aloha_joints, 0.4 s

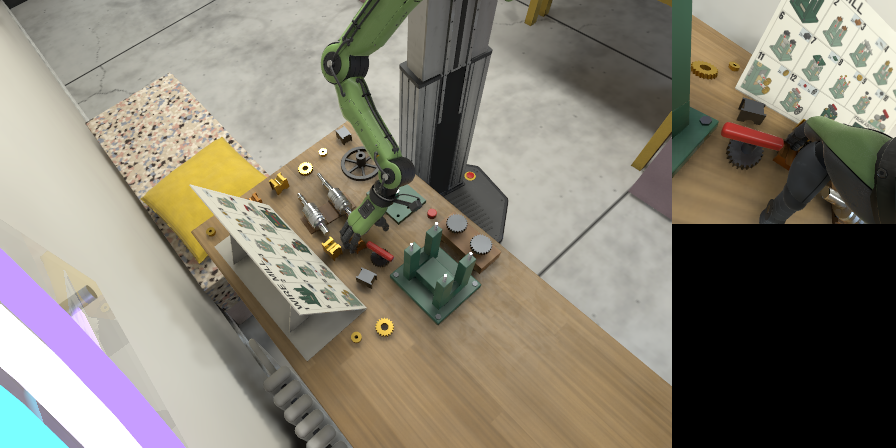R joints -24 38 92 -71 103, 257 -489 19, -1 3 -100, 4 -100 -3, 93, tips 15 -7 124, 21 101 125, 4 101 126, -12 101 122. Torso joints 913. Base. Camera 766 -719 1071, -49 14 -86, 46 88 -11
[-0.421, 0.662, 1.600, -1.243, 1.791, 0.97, 0.015, -0.007, 0.124, 0.021, 0.101, 0.125, 0.004, 0.101, 0.126, -0.012, 0.101, 0.122, 0.913, 0.000, 0.000, 0.000]

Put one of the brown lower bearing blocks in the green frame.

[-0.438, 0.646, 1.629, -1.250, 1.799, 0.96, 0.015, -0.007, 0.124, 0.021, 0.101, 0.125, 0.004, 0.101, 0.126, -0.012, 0.101, 0.122, 0.913, 0.000, 0.000, 0.000]
